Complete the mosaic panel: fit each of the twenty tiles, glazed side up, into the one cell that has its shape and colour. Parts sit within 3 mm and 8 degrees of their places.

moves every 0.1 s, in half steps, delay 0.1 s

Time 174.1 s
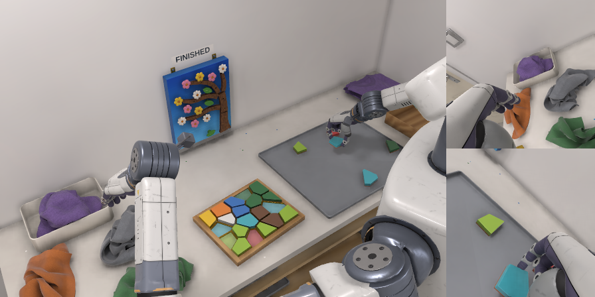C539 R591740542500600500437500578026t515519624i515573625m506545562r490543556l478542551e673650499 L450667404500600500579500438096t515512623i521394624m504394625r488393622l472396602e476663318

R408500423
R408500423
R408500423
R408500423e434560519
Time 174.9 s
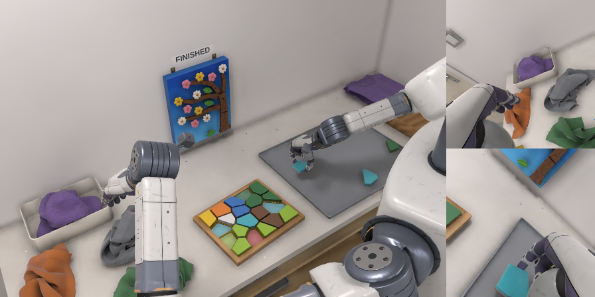C539 R554740510500600500438500578026t515519624i515573625m506545562r490543556l478542551e646671507 L450667404500600500579500438096t515512623i521394624m504394625r488393622l472396602e476663318

R408500423e399550500
R408500423e394546493
R408500423e389544487
R409500421e390542478
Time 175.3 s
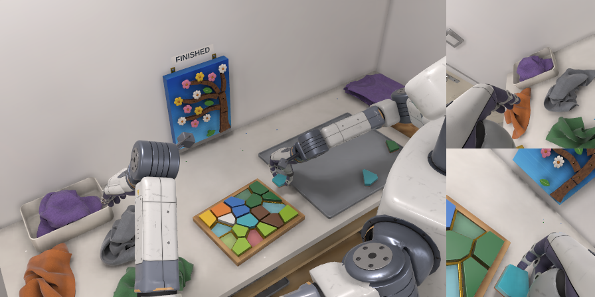C539 R535740495500600500438500578026t515519624i515573625m506545562r490543556l478542551e625681505 L450667404500600500579500438096t515512623i521394624m504394625r488393622l472396602e476663318

R406500422e388538471
R408500423e392532463
R410500424e392526456
R408498423503498502500e396520451
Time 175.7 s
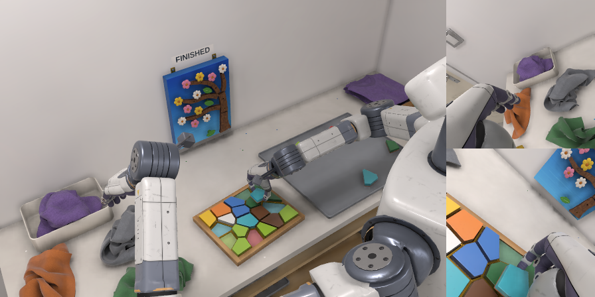C539 R516740479500600500438500578026t515519624i515573625m506545562r490543556l478542551e603688498 L450668404500600500579500438096t515512623i521394624m504394625r488393622l472396602e476663318

R411500423506496505500e402518446
R414504422509494507500e411514445
R422506431511490511500e427512448
R439510445513490513500e448510457
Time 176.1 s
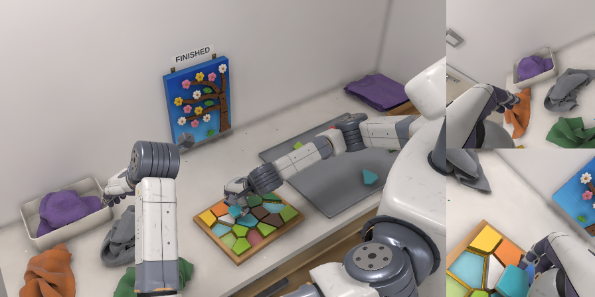C539 R498740464497600505435494576026t515519624i515573625m506545562r490543556l478542551e585691487 L450668404500600500579500438096t515512623i521394624m504394625r488393622l472396602e476663318

R463516463511492511500
R480516480508494509500
hold
hold
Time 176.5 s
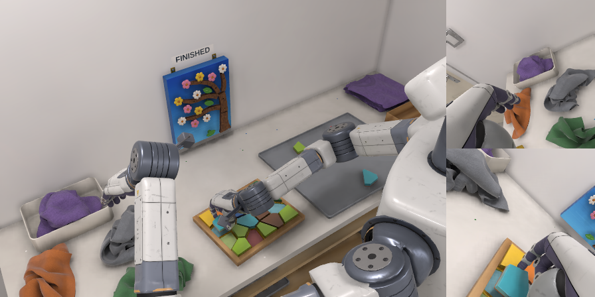C539 R491743457490599511432485572026t515519624i515573625m506545562r490543556l478542551e581693483 L450668404500600500579500438096t515512623i521394624m504394625r488393622l472396602e476663318

hold
hold
R497512500500498500500
R497522500500496500500
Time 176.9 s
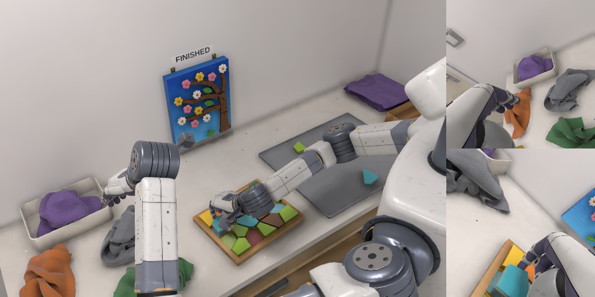C539 R490744457489599511432484571026t515519624i515573625m506545562r490543556l478542551e581693483 L450668404500600500579500438096t515512623i521394624m504394625r488393622l472396602e476663318

R498524499
R501516498
hold
R501502498t501509499i501491499
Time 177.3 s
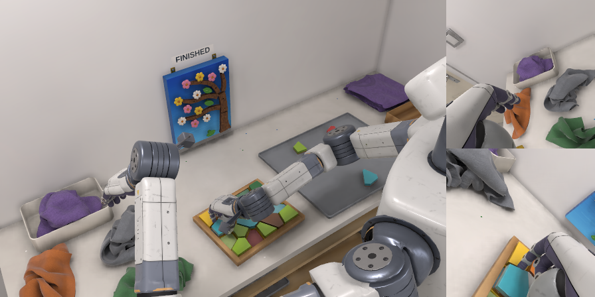C539 R490747457489599511431484570025t515519624i515574625m506545562r490543556l478542551e581694482 L450668404500600500579500438096t515512623i521394624m504394625r488393622l472396602e476663318

Rt500503500i500497500
Rt500499500i500501500
Rt500496500i500503500
Rt500495500i500504500
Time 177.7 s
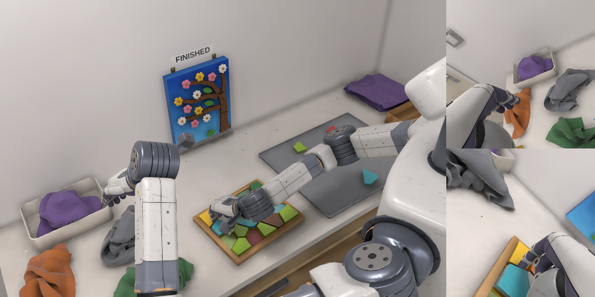C539 R490747457489599511431484570028t515517624i515576626m506545562r490543556l478542551e581694482 L450668404500600500579500438096t515512623i521394624m504394625r488393622l472396602e476663318

hold
Rt500498500i500503500m500500501
Rm500499505r500499502l500498504
R500498500i500501500m500499506r500498506l500499503
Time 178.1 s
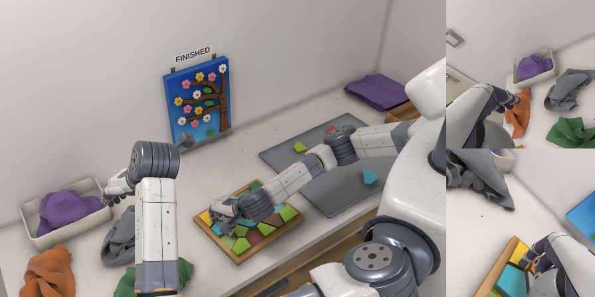C539 R490747457489599511431484570033t515514624i515580626m506545564r490543556l478541552e581694482 L450668404500600500579500438096t515512623i521394624m504394625r488393622l472396602e476663318

R500488500m500500506r500498504l501498506
R502476504m500500506r500499506l501499504
R517466524498508499500m500499505r500499505l501499504
R534466544498518499500t500501500i500499499m500499504r500499505l500500503e521484529
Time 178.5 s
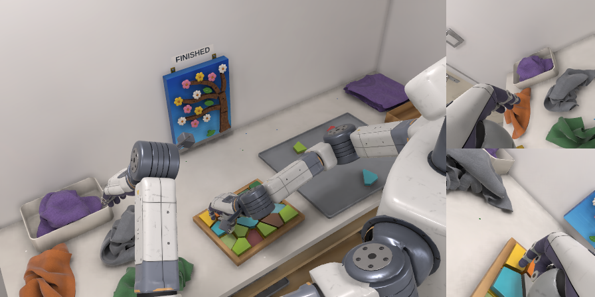C539 R492743458490599511432485572033t515514624i515580626m506544572r490541564l479539558e582693484 L450668404500600500579500438096t515512623i521394624m504394625r488393622l472396602e476663318

R546474561498530499500t501506500i501494499m500499501r500500502l500500501
R553488569497536498500t500501500i500499500m500500501r500500501l500500501
R556498572497538498500t500505500i500496500l500500499
R556500574497540498500t500499500i500501500l501500500e537500521
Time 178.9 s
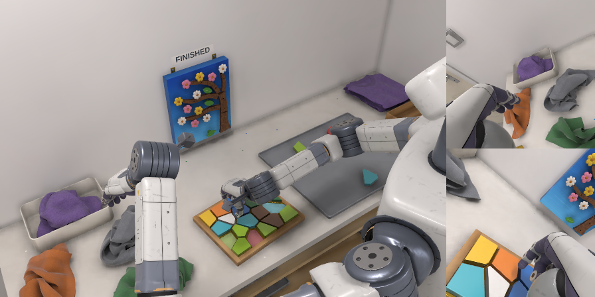C539 R502740472493599511450487586028t515517624i515577625m506543574r490540566l479539559e589692489 L450668404500600500579500438096t515512623i521394624m504394625r488393622l472396602e476663318

R555500573497540498500i500501500e534496521
R555500573498538499500l500500501
R555500573498538499500
R556500574497540498500
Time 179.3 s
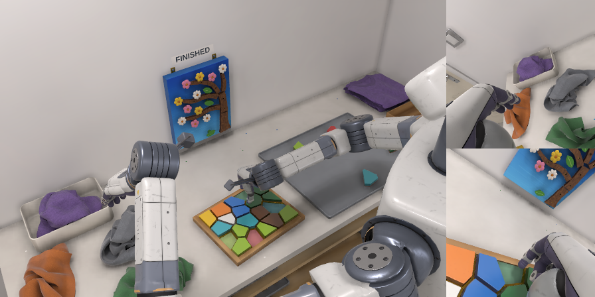C539 R513740487496599510475489596029t515516624i515578625m506543574r490540566l479539560e597692493 L450668404500600500579500438096t515512623i521394624m504394625r488393622l472396602e476663318

R556500574497540498500e535496517
R555500573498538499500e532492517
R555500573498538499500e533492516
R556500574496540499500e533496513
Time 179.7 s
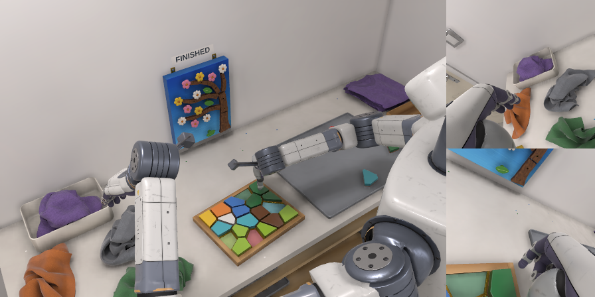C539 R525740501500600509502491600030t515516624i515578625m506543574r490540566l478539560e604691496 L450667404500600500579500438096t515512623i521394624m504394625r488393622l472396602e476663318

R556500574497540500500e533496513
R557500573497540500500e531494512
R556500574497540500500e530492511
R556500574497538500500e527492511
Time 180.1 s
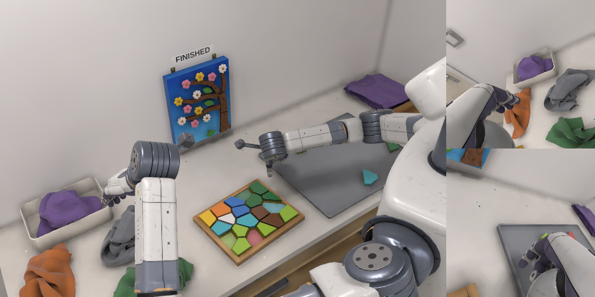C539 R536740517502600506530494595030t515516624i515578625m506543574r490540566l478539560e611690499 L450667404500600500579500438096t515512623i521394624m504394625r488393622l472396602e476663318

R556500574497538500500e525492510
R556500574497538500500e523492510
R556500574499540502500e521490509
R557500573499540502500
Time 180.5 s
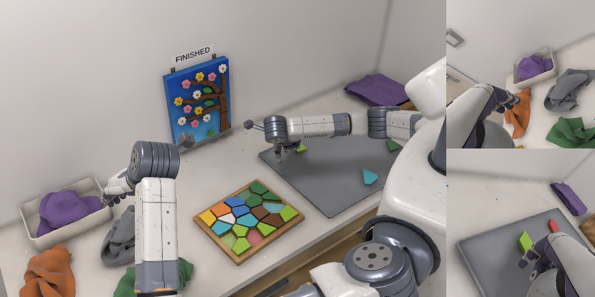C539 R548740531502600503554496584030t515516624i515578625m506543574r490540566l478539560e616688501 L450668404500600500579500438096t515512623i521394624m504394625r488393622l472396602e476663318

R557500573499540502500
R556504572499538502500
R555512573498538503500
R549518567498538503500
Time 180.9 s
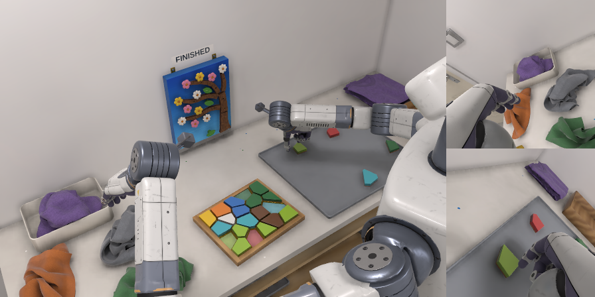C539 R559741546501600501575499566030t515516624i515578625m506543574r490540566l478539560e618687502 L450667404500600500579500438096t515512623i521394624m504394625r488393622l472396602e476663318

R535522546499534502500
R517522524500526500500
R507516508500514500500
hold
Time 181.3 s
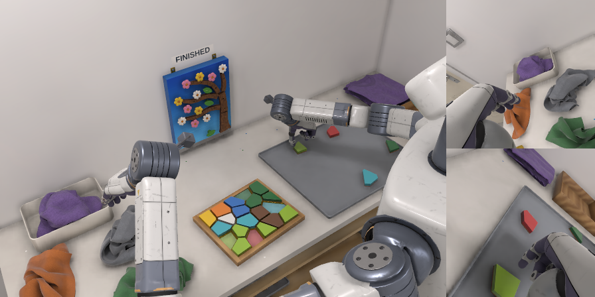C539 R564745553500600500586500551030t515516624i515578625m506543574r490540566l478539560e615687501 L450668404500600500579500438096t515512623i521394624m504394625r488393622l472396602e476663318

hold
hold
R500516500500502500500
R499532502
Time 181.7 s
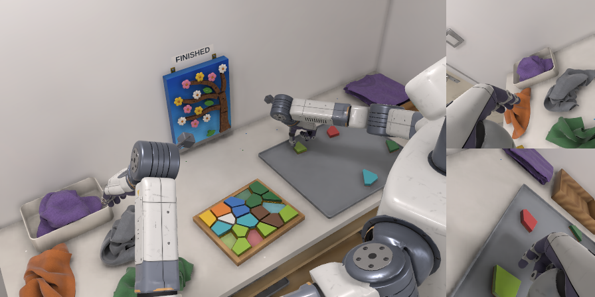C539 R564746553500600500587500550030t515516624i515578625m506543574r490540566l478539560e615688501 L450667404500600500579500438096t515512623i521394624m504394625r488393622l472396602e476663318

R499536502
R499526502e494502498
R500512500502500501500
R500504500
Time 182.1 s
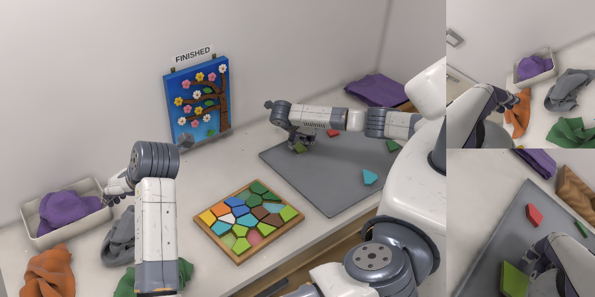C539 R564751553500600500587500550030t515516624i515578625m506543574r490540566l478539560e613689500 L450668404500600500579500438096t515512623i521394624m504394625r488393622l472396602e476663318

hold
Rt500505500i500495500
hold
Rt500505500i500495500
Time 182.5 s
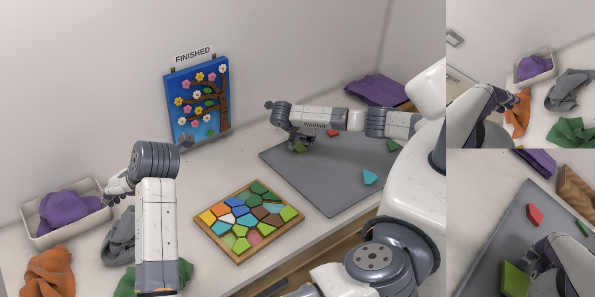C539 R564752553500600500587500550025t515519624i515574625m506543574r490540566l478539560e614689500 L450668404500600500579500438096t515512623i521394624m504394625r488393622l472396602e476663318

Rt500504500i500495500
Rt500504500i500495500
Rt499500500i500499500
Rt500504499i500495499m500500499r500500499l500500499
Rt501509498i501491498m500500497r500500497l501500497
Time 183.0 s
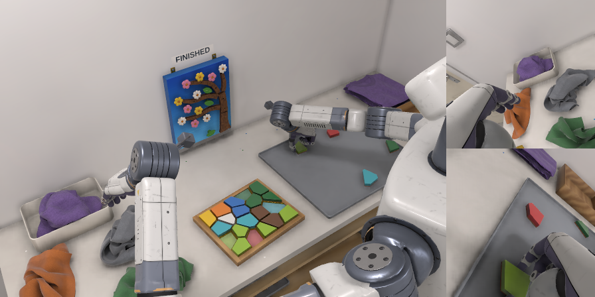C539 R564752553500600500587500550022t515521625i515572626m506543574r490540566l478539560e614689500 L450667404500600500579500438096t515512623i521394624m504394625r488393622l472396602e476663318

R500498500t501511498i501489498
R500488500m500500497r500500497l501501497
R498474499t501512498i501488498m500500497r500500497l501500497
R496462492500492500500m500500497r500500497l501500498
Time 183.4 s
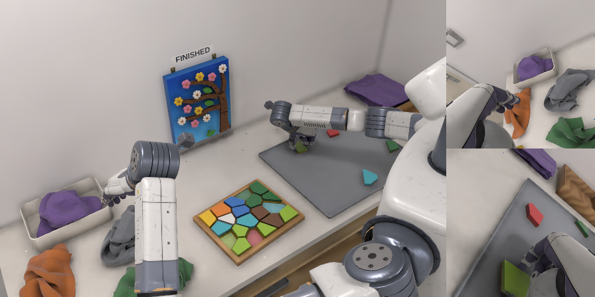C539 R564750553500600500587500550020t515522624i515571625m506544570r490540563l479540556e614688501 L450668404500600500579500438096t515512623i521394624m504394625r488393622l472396602e476663318

R490456484500480500500m500500497r500500497l500500498
R484460472499470502500
R477470464499464502500m500500497r500501497l500500498
R474482459497462500500
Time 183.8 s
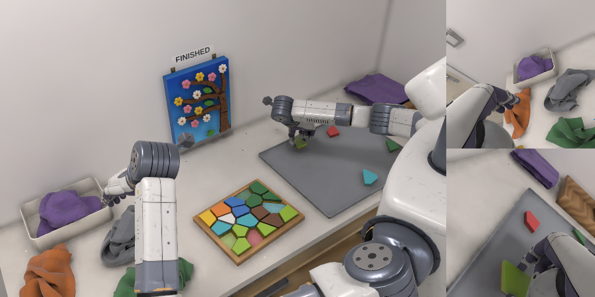C539 R561742549499600500578501562020t515522624i515571626m506544567r491540559l479540554e619687502 L450668404500600500579500438096t515512623i521394624m504394625r488393622l472396602e476663318

R472488458497460500500m500500497l500501498
R472494455497460500500m500501498r499501498
R470496454498458503500e520494503
R470498454498460503500e518494504
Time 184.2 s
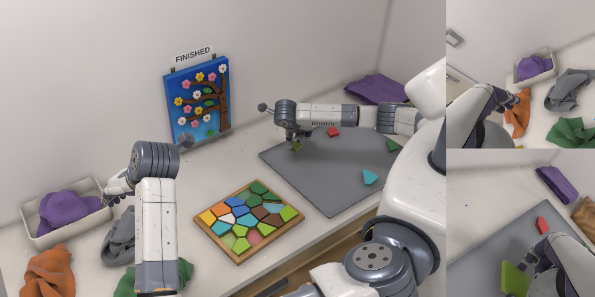C539 R556740540499600498558502581020t515522624i515571626m506544564r490541557l479540552e623687503 L450668404500600500579500438096t515512623i521394624m504394625r488393622l472396602e476663318

R472498455499460502500m500501499r500502499l500501499
R470500454497460500500
R469500455497460500500
R469500455497460500500
